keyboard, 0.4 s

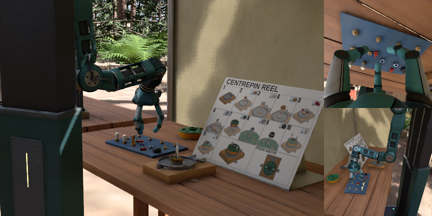R -58 415 1805, 0 100 0, 48 0 -88, 52, tips 0 -34 152, 29 17 153, -30 17 153. Base. Camera 477, 0 18 98, 100 -1 0

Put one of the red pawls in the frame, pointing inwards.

> a2 s1 e8 x12 thumb 0 6 0 index -6 -3 0 middle 6 -4 0
